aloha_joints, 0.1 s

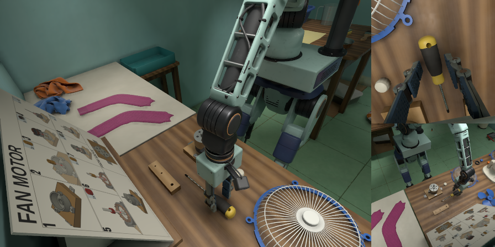R joints -26 53 -12 91 17 37 -84, 545 164 802, 0 0 -100, 100 0 0, 46. Torso joints 380. Base. Camera 789 385 1338, -46 -63 -63, -76 65 -10
[-0.457, 0.932, -0.211, 1.594, 0.288, 0.646, -1.473, 0.34, 0.380, 0.000, 0.000, 0.000]

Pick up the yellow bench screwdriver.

[-0.450, 0.959, -0.201, 1.589, 0.291, 0.621, -1.476, 0.34, 0.380, 0.000, 0.000, 0.000]
